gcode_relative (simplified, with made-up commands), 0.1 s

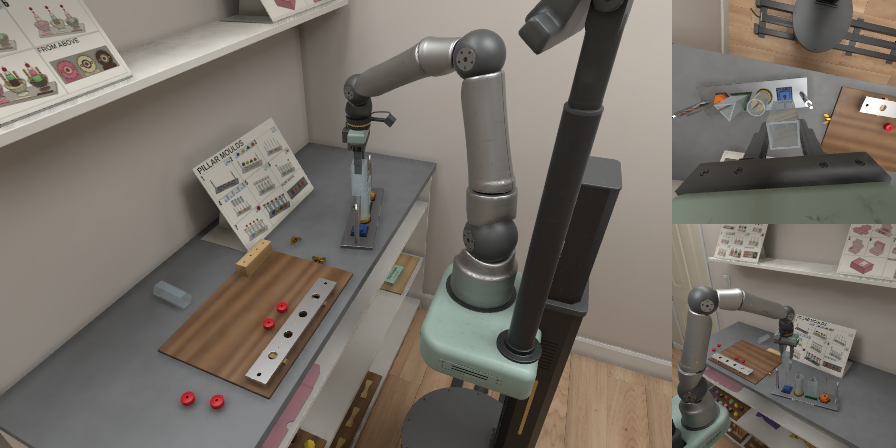R 440 -192 1068, 1 0 -100, -26 97 0, 39. Camera -30 874 1671, 38 -73 -57, -90 -43 -5

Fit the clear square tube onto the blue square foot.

G91 G1 X0.0 Y0.6 Z-20.3 A0.0 B0.0 C0.0 S29.1
